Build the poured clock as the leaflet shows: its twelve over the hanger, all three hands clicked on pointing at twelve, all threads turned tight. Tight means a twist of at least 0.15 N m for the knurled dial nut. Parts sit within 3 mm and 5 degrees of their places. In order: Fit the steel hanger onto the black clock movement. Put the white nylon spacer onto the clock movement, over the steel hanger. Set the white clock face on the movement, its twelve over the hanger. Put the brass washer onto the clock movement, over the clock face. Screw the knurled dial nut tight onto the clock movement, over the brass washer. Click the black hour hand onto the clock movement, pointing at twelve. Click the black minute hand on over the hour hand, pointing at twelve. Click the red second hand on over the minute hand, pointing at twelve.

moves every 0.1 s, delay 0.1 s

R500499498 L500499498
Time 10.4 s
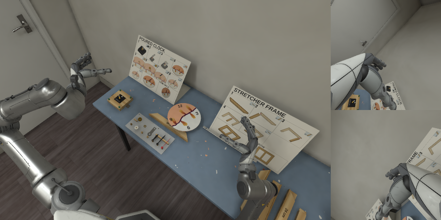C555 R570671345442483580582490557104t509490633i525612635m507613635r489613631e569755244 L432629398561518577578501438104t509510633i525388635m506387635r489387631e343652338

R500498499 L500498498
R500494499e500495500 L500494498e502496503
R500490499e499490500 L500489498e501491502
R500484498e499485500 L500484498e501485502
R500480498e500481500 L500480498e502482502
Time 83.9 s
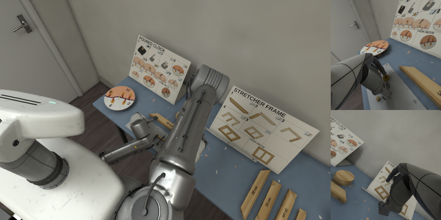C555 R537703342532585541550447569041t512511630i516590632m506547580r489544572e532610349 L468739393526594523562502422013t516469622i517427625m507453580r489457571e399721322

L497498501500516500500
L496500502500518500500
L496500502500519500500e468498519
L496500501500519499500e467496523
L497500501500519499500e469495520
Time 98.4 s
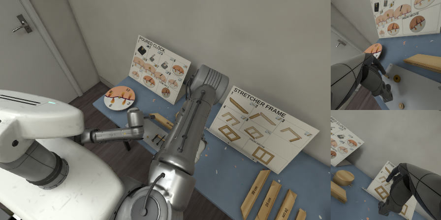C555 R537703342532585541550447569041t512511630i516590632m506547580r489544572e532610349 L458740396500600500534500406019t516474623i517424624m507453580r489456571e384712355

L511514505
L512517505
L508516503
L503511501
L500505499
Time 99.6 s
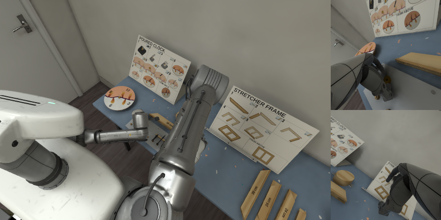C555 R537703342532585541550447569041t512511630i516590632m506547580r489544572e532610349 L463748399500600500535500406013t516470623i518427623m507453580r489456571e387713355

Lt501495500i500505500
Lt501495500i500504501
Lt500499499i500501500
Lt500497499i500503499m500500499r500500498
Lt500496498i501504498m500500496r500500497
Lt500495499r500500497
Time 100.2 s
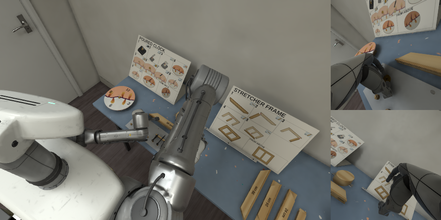C555 R537703342532585541550447569041t512511630i516590632m506547580r489544572e532610349 L463749399500600500535500406008t517466622i518430623m507453580r489456571e387713355

Lm500500496r500500497
Lt500496499m500500497r500500497
Lt500496499m500500497r500500497
Lt500496499m500500497r500499497
hold
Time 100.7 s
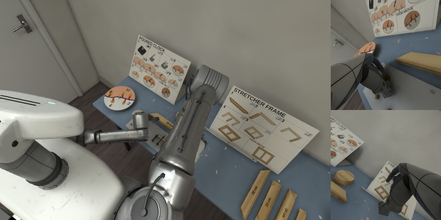C555 R537703342532585541550447569041t512511630i516590632m506547580r489544572e532610349 L463749399500600500535500406007t517465622i518430622m507453574r489456566e387713355

L500497499t500496499m500499498r500499498
L499494499
L497486501t500496499m500499498r500499498
L492477505
L486470512
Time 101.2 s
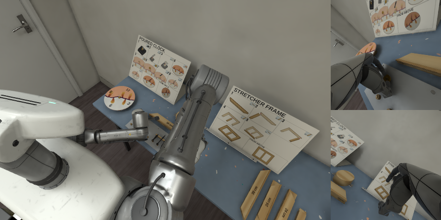C555 R537703342532585541550447569041t512511630i516590632m506547580r489544572e532610349 L463746399500600500534500406008t517465622i518430623m507452570r489455563e387713355

L479467519e488491517
L471471526e481489519
L464481532e472488517
L459491536e467488514
L456497539e464487512
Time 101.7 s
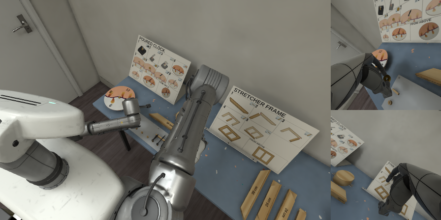C555 R537703342532585541550447569041t512511630i516590632m506547580r489544572e532610349 L451733410500600500534500406008t517465622i518430623m507452570r489454562e379708362

L456499539e464486510
L456499539e466484509
L458499537e469484507
L461499535e473485506
L469499528e479488506
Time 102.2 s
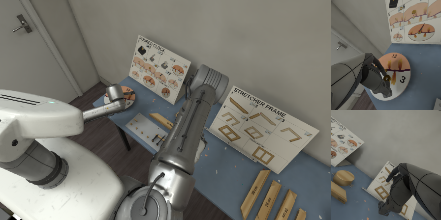C555 R536703342532585541550447569041t512511630i516590632m506547580r489544572e532610349 L427732433500600499534499406008t517465622i518430623m507452570r489454562e358699367

L478499519
L488499509
L496498503
L500499499
hold
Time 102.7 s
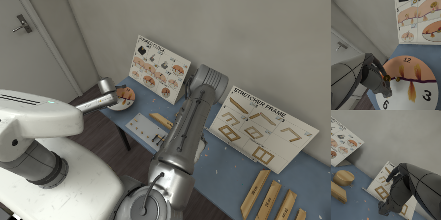C555 R536703342533585541550447569041t512511630i516590632m506547580r489544572e532610349 L419732440500600499534500406008t517465622i518430623m507452570r489454562e354697368

hold
hold
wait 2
L501498498
hold
hold
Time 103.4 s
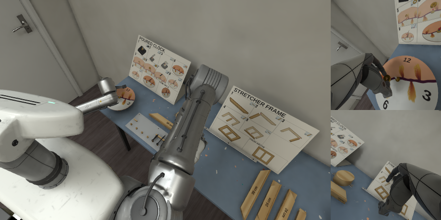C555 R536703342532585541550447569041t512511630i516590632m506547580r489544572e532610349 L419732440500600500534500406008t517465622i518430623m507452570r489454562e354697368

hold
L507500501
L513501502
L514503503
L511506502
L506509500
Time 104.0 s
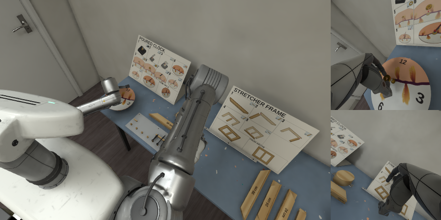C555 R536703342532585541550447569041t512511630i516590632m506547580r489544572e532610349 L424734442500600500535500406008t517465622i518430623m507452570r489454562e359698370

L502510499
L500509499
L500506498
L501504498
L500502499
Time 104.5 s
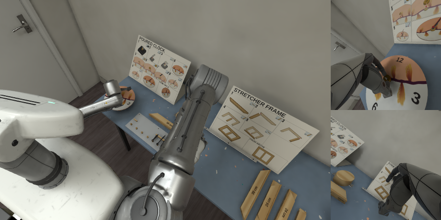C555 R536703342533585541550447569041t512511630i516590632m506547580r489544572e532610349 L424738442500600500534500406008t517465622i518430623m507452570r489454562e359699369

L500501499
hold
hold
hold
hold
hold
L501501499
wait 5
L500500499500509500500
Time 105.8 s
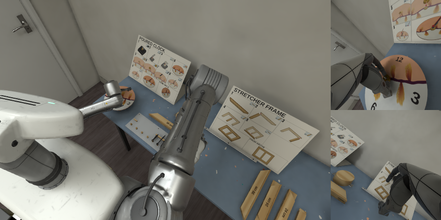C555 R536703342532585541550447569041t512511630i516590632m506547580r489544572e532610349 L424739442500600500535500406008t517465622i518430623m507452570r489454562e359700369

L500500499500521500500
L499501499500536500500
L499501500500548499500e452466507
L499500500500554499500
L500500499500556499500
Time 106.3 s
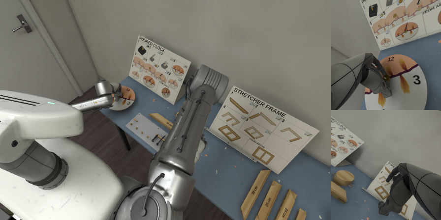C555 R536703342532585541550447569041t512511630i516590632m506547580r489544572e532610349 L424739442499600500480500402008t517465622i518430623m507452570r489454562e346692370

L501500499499556499500
L501499500499555498500
L500498500499549498500
L499498500500543498500
L499498501500541499500
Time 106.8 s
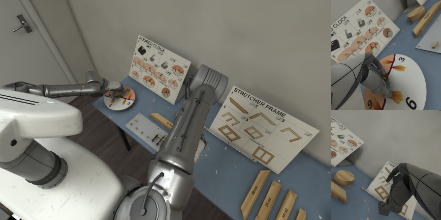C555 R536703342533585541550447569041t512511630i516590632m506547580r489544572e532610349 L424740442499600500409499458008t517466622i518430623m507452570r489454562e333664383

L499498501499541499500
L501498500499542500500
L502498499499546500500
L502498499499552500500
L503498499498555500500
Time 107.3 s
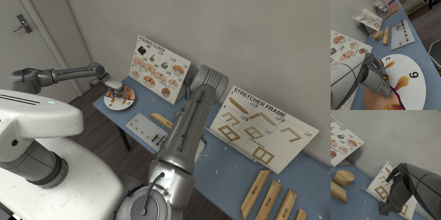C555 R536703342533585541550447569041t512511630i516590632m506547580r489544572e532610349 L424740443500600502405499532008t517465622i518430623m507452570r489454562e344655394

L503498498499556500500
L503498498499555501500
L503498497500555501500e562500518
L503498497500555502500
L502498497500556502500
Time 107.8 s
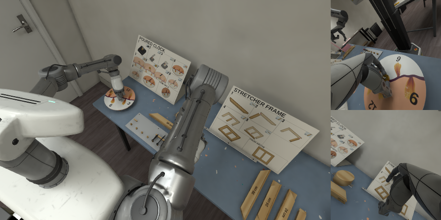C555 R536703342533585541550447569041t512511630i516590632m506547580r489544572e532610349 L425740443502600501474500597008t517466622i518430623m507452570r489454562e370658403

L502498497500556502500
L502498497500555501500e530497504
L501498497500540501500
L501498497500519501500
hold
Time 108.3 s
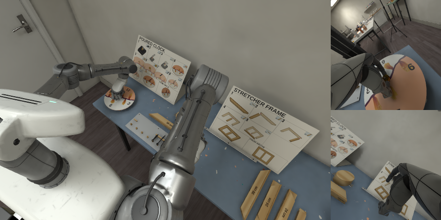C555 R536703342532585541550447569041t512511630i516590632m506547580r489544572e532610349 L425740443501600500554500584008t517466622i518430623m507452570r489454562e385657406

hold
L501496498t500497500
L501494498t500498500i500502500
L501494498t500500499i500499500
L500496498500496501500t500500499
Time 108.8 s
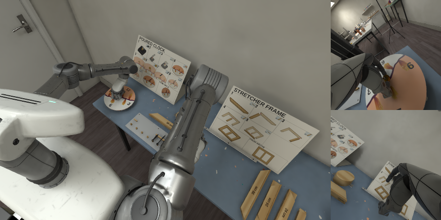C555 R536703342533585541550447569041t512511630i516590632m506547580r489544572e532610349 L425739443501600500555500583009t517466623i518430624m507452570r489454562e385656406

L500498499500478501500t500501499
L500499499500457500500t500502500i500499500
L499499499500445500500t499506500i499496500m500501504r500501503
L498499499500443500500i499497500m500501506r500501505e469501495
L499499499500443499500m500500507r500502507
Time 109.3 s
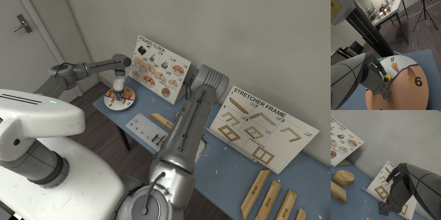C555 R536703342532585541550447569041t512511630i516590632m506547580r489544572e532610349 L425739443499600500488500599015t516471622i517426623m507453573r489455564e377658405

L499498499501443499500t500502501m500500506r500501506
L499498499500442499500m500500504e447500484
L499498499500442499500r500500502
L499498499501443498500m500500501
L499498499501444499500m500500501
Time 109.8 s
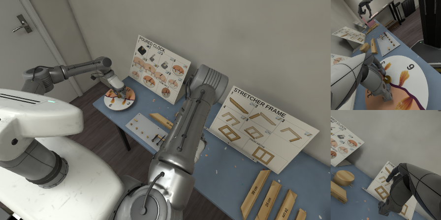C555 R536703342532585541550447569041t512511630i516590632m506547580r489544572e532610349 L425739443498600499414499551017t516473622i517426623m507453579r489456571e355657399

L499498499501448499500e461487483
L499499498501454498500e470493484
L501499497502457498500e475519475
L503499496501457498500e482550463
L501499496502455499500e492566457
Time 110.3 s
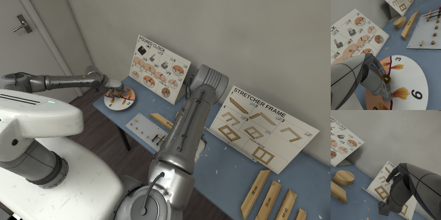C555 R536703342532585541550447569041t512511630i516590632m506547580r489544572e532610349 L425739443498600499405498468017t516473622i517426623m507453580r489456571e336655389

L499499498502450500500e505567458
L499499499502445500500
L500499499502443500500
L500500498502442501500
L501499498502442502500
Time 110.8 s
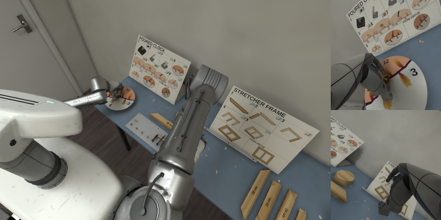C555 R536703342532585541550447569041t512511630i516590632m506547580r489544572e532610349 L425738443501600498468499405017t516473622i517426623m507453580r489456571e340687370

L501499498501442502500e563536496
L502499498501443502500
L501499498501444502500
L502499497500452503500
L502498497500461503500e550503508
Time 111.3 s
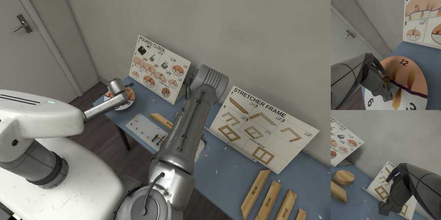C555 R536703342532585541550447569041t512511630i516590632m506547580r489544572e532610349 L424739443502600500563499422017t516473622i517426623m507453580r489456571e370705366

L502497499500468502500e552504500
L500497501501468501500e573508486
L500498500500461501500e599501479
L501500497499453502500e606484489
L503501495499447502500e597464505
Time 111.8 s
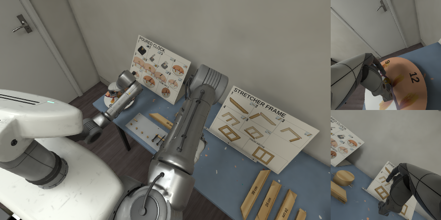C555 R536703342533585541550447569041t512511630i516590632m506547580r489544572e532610349 L424738443503600500597498477017t516473622i517426623m507453580r489456571e404708362

L502501496499445503500e578449521
L502500496499444503500e559439534
L502499497499446502500e538438541
L504498497500462502500
L503497498500483502500
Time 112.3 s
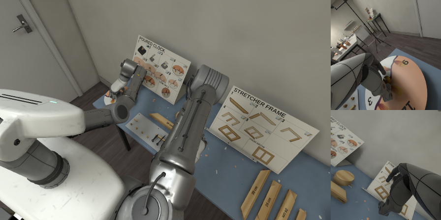C555 R537703342532585541550447569041t512511630i516590632m506547580r489544572e532610349 L425738443501600500575499566017t516473622i517426623m507453580r489456571e440684372

hold
hold
hold
hold
hold
L498499499
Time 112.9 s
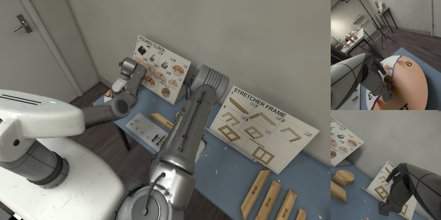C555 R537703342532585541550447569041t512511630i516590632m506547580r489544572e532610349 L425738442500600500570500572017t516473622i517426623m507453580r489456571e441680375

hold
hold
hold
L499501499t500497500i500502501
L499502499t501495500i501504501
L499502498t501495500i501505500
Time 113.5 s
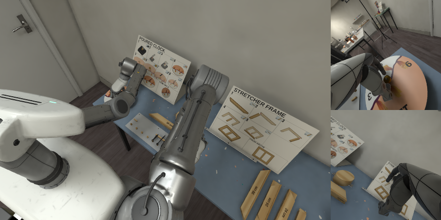C555 R537703342532585541550447569041t512511630i516590632m506547580r489544572e532610349 L425738443500600500570500572015t516471622i517427624m507453580r489456571e441680375

L499500498t501495500i501506500
Lt500499500i500505500
L499499499500502500500t500497499i500502499
L499499499500510500500t501493498i501506497m500500497r500500498
L499499499500520500500t501489496i502509495r500500497e494517487
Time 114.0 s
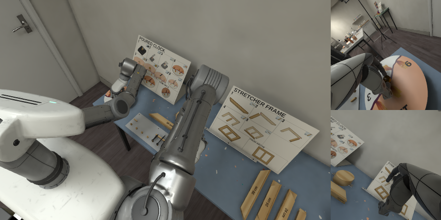C555 R537703342532585541550447569041t512511630i516590632m506547580r489544572e532610349 L425739442500600500571500570010t517468623i518431624m507453580r489456571e441680375

L498499499500535500500t501489497m500500496r500500497e484535475
L498499499500547500500t501490497i502510496m500500497r500500497e471547467
L498499498500554499500t501491498i501507498m500500497r500500497e456551466
L499500498500556499500t500495499i500505499m500500497r500500497e443547471
L499502498500556499500t500494498m500500497r500499497e442539473
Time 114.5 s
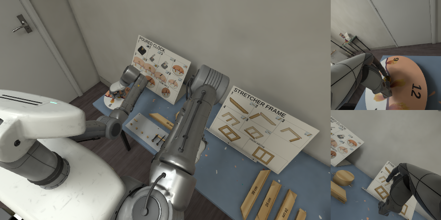C555 R537703342532585541550448569041t512511630i516590632m506547580r489544572e532610349 L424738442500600500600500504006t517465622i519432623m507453574r489456566e430699362

L499502499500556499500t500494498i501506497m500500497
L499502499500556499500
L498501500500556499500t500493498i501507497m500499498r500499498e439519483
L498501500500555499500t500493498i501508497m500499498e422511495
L498501500500555499500t500493498r500499498e420503500
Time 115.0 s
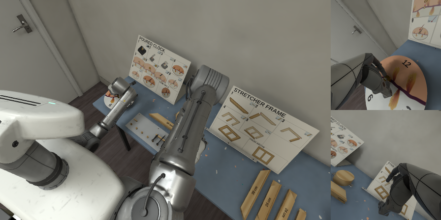C555 R537703342532585541550447569041t512511630i516590632m506547580r489544572e532610349 L425738442499600500550500413007t517465621i518432623m507452570r489455562e393715349

L498501500500556499500t500492498i501509497r500499499
L498501500500556498500t500492498m500499499
L499501500500556498500t500492498r500499499
L499501500500555499500t500492498
L499501500500555499500t500492498m500500499
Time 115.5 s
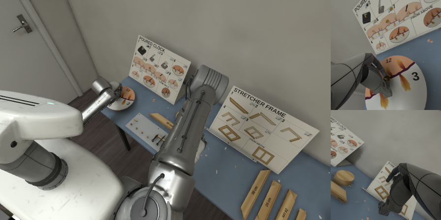C555 R536703342532585541550447569041t512511630i516590632m506547580r489544572e532610349 L424739442499600500463500407008t517465621i518432623m507451568r489453561e365711351

L499501500499555499500t500492498
L500501500499555499500t500491498
L500501500499555499500t500491498e483455545
L500501500499555499500t500491498
L500501500499555499500t500491498
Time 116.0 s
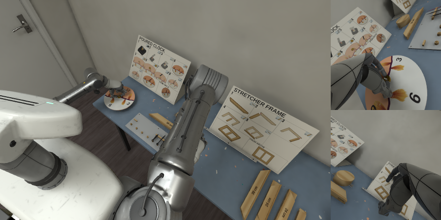C555 R536703342533585541550447569041t512511630i516590632m506547580r489544572e532610349 L424739443499600501402499479008t517466621i518432623m507451568r489453560e344690370

L500501500499555499500t500491498e533476541
L501501500499555499500t500491498
L501501499499556500500t500492499e549478539
L501501499499556500500t500491499
L501501499499555501500t500491499
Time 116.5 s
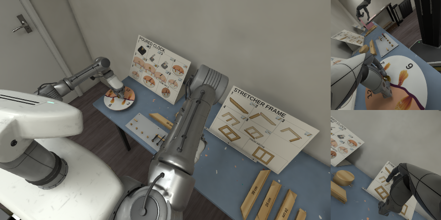C555 R536703342533585541550447569041t512511630i516590632m506547580r489544572e532610349 L424739443500600501429500570008t517466621i518432623m507451568r489453560e359676390

L501501499500555501500t500492498e553481524
L502501498500555501500t500492498e546473523
L502501498500556501500t500492498e539466523
L501501499500555500500t500491498e532468518
L501501499500552500500t499491499e525474513
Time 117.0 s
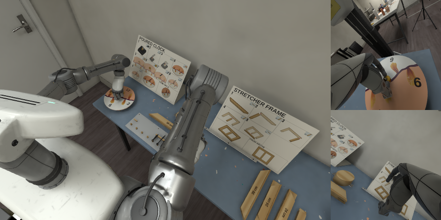C555 R536703342533585541550447569041t512511630i516590632m506547580r489544572e532610349 L425739442500600500519500598008t517466621i518433623m507451568r489453560e380663403

L500501499500533501500t499491499
L500501499500513501500t499491499
Lt500491498
Lt500491498
L500501499500500500500t499494499i501507498
